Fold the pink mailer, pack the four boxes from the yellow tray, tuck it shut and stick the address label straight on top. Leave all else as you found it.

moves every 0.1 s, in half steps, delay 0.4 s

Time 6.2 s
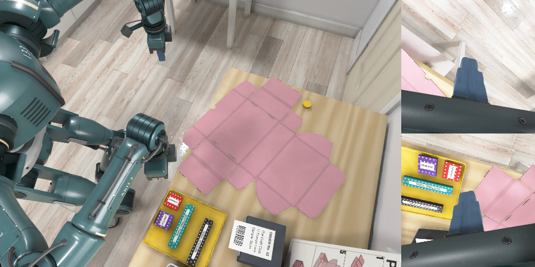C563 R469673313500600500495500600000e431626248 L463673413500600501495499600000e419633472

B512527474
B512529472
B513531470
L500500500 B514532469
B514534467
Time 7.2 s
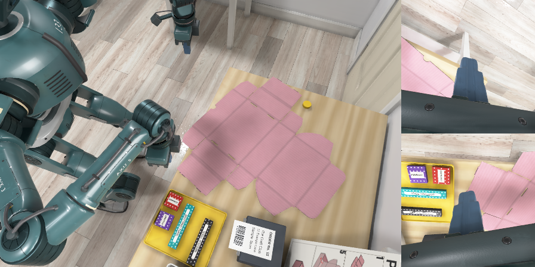C563 R471673321500600500515500599000e421626264 L486673420500600500515499599000e453633486

B517539462
B517539462
B517539461
B517539462
B516539462
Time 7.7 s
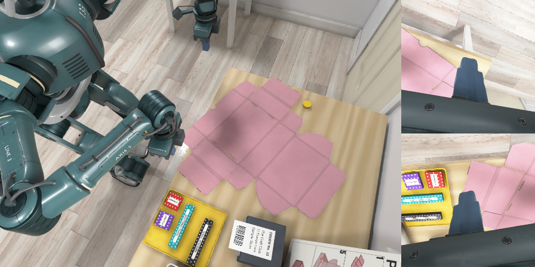C563 R473673326500600500529500596000e416626277 L502673422500600500529500596000e478633492

B516539463
B516538463
B516536464
B515535465
B515534467
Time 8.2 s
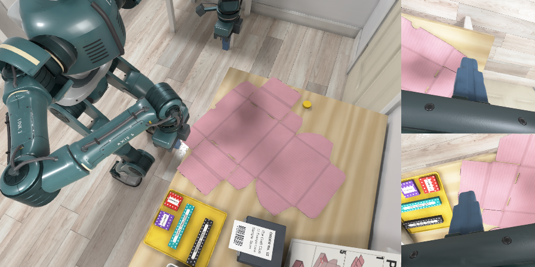C563 R476673331500600500542500591000e413626291 L519673422500600500542500591000e505633495

B514533469
B513532470
B512530471
B511527473
B510525476
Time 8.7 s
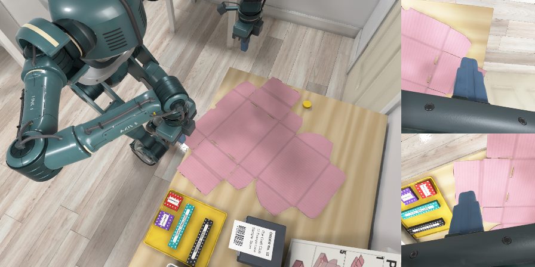C563 R480673335500600500554500584000e412626304 L534673420500600500554500584000e531633493

B510523478
B509521480
B508518482
B506516485
B505513487
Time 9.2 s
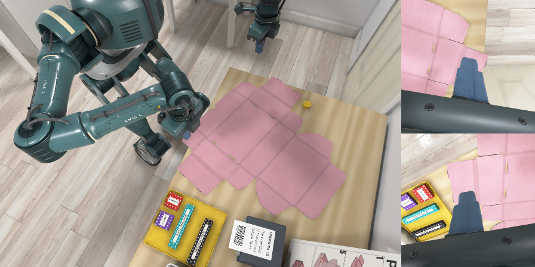C563 R483673338500600500562500578000e412626314 L545673417500600500562500578000e550633490

B504511490
B503508492
B502505495
hold
hold
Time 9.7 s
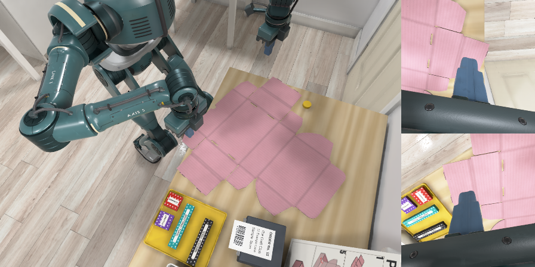C563 R485673340500600500567500575000e413626320 L552673414500600500567500574000e562633487

hold
R514518486 L502516477499500501500
R529540470 L505532452497500503500
R542560457499502501500 L507546429496502504500
R549566450 L510554418494502506500
R551570447500502500500 L511558414493502504500
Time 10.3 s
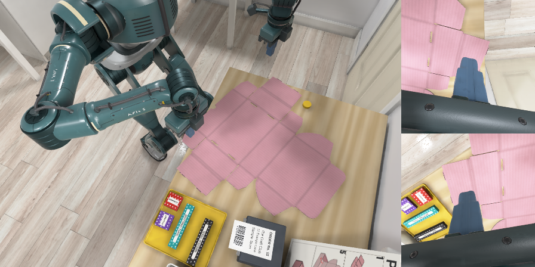C563 R486673340500600500568500574000e414626322 L553673414500600500568500574000e565633486

R551572447499502499500 L511558411493502504500
R551572447497502500500 L511558411493502504500
R553572445497502500500e557528516 L511558411493502504500
R553572445499502499500e560526519 L511558411493502504500
R547572448499502499500 L510556409493502504500e464526419
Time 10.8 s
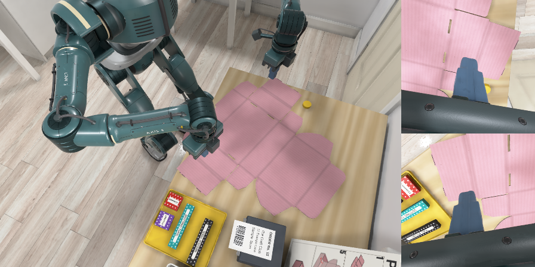C563 R497688329499600500568501573000e423632322 L555685395496600497568505573000e564639472

R535568461 L511558411493502504500e457522417
R521560478 L511554414493502502500
R508550491 L507560438496500501500
R504532499 L505558463497500500500
R503514500 L504546484
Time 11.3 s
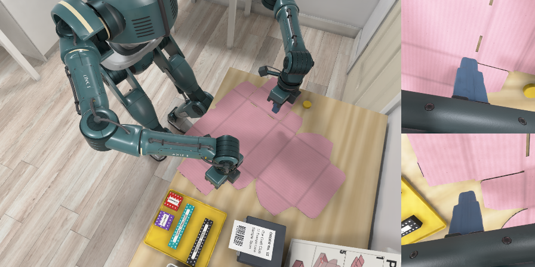C563 R510708314498600500570501571000e438641327 L558702371490599492569512571000e557646451

L504532493
L503518497
hold
hold
R514508508 L501518499
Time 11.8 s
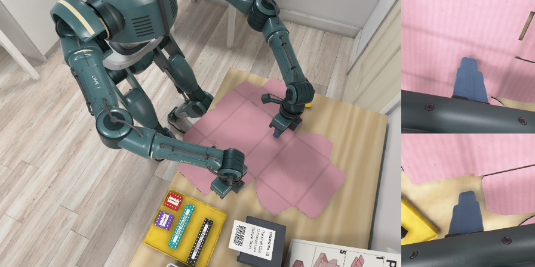C563 R513717311499600499570501571000e443646330 L559716358489599489570515570000e546652435

R522504515
R522504515
R511500505
R509488503
R509474505
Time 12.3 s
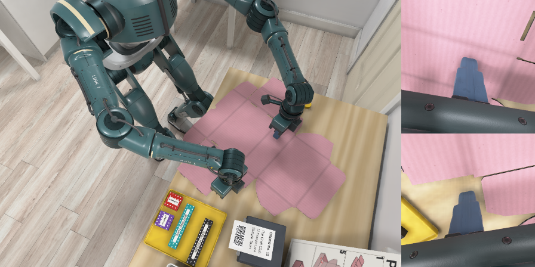C563 R513717311498600499570502571000e444646330 L560716357489599489570515570000e545652435

R513462510
R516458515
R523456522
R529460528
R535466533
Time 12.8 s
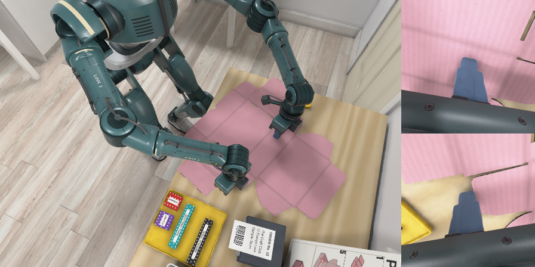C563 R516714313499600498570502571000e445645331 L560716357489599489569515570000e545652435

R539474537
R542486540504500496500
R542496540508500491500
R540508539511500491500
R540516539511500491500e524508515
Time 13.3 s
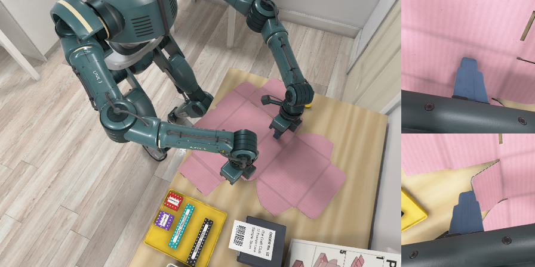C563 R520703318499600498570502571000e448640332 L560716357489599489570515570000e545652435

R536524535510500493500
R535530530508500491500
R526540522508500491500
R517550514507500493500
R509552505504500496500
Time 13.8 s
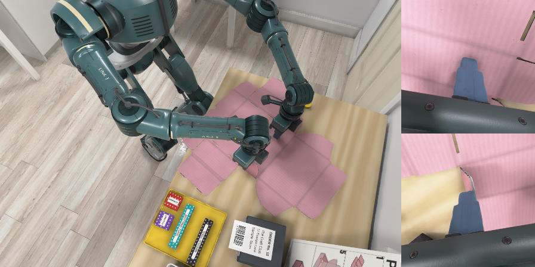C563 R531700329505600505570493571000e455640336 L560716357489599489570515570000e545652435

R504546501
R501536499
R501526499 L503516500
R500518497 L509498505501500499500
L520478517504500496500
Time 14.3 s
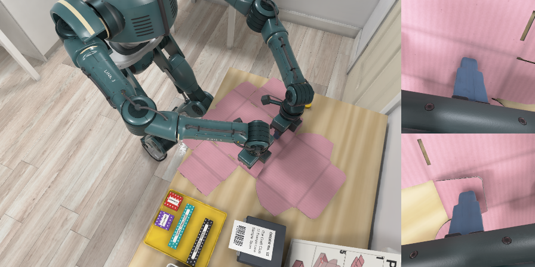C563 R537711334511599511569484570000e457647339 L560716357489599489570515570000e545652435

L540470536507500493500
L555474553508500491500
L563488561510500493500
L566498564510500493500e529486539
L566502564510500493500
